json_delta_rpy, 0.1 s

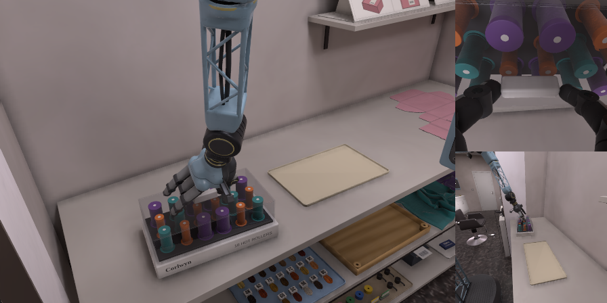R 680 340 161, 48 0 -88, 13 99 7, 69, tips 0 -48 176, 30 95 176, 0 44 178, -30 97 176. Camera -17 663 750, 74 -43 -52, -53 -85 -5

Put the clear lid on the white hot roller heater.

{"arm": {"position": {"x": -0.5, "y": -0.2, "z": 4.2}, "grip": 0.56, "thumb": {"thumb_x": 0.0, "thumb_y": -3.5, "thumb_z": 0.0}, "index": {"index_x": 0.0, "index_y": 8.7, "index_z": -4.6}, "middle": {"middle_x": 0.0, "middle_y": 2.6, "middle_z": 0.0}, "ring": {"ring_x": 0.0, "ring_y": 8.6, "ring_z": -5.0}}}
